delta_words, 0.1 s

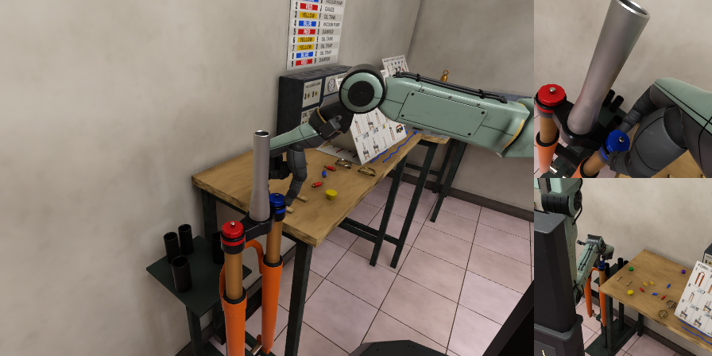R 31 317 512, -7 99 -12, -85 1 52, 17, tips 18 30 148, 20 81 150, 8 52 78, -13 49 70. Base. Camera 622, 2 48 88, 100 -3 0

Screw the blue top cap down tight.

R near 1 cw 12 close 15t504520495i503481495m500501498r500501498
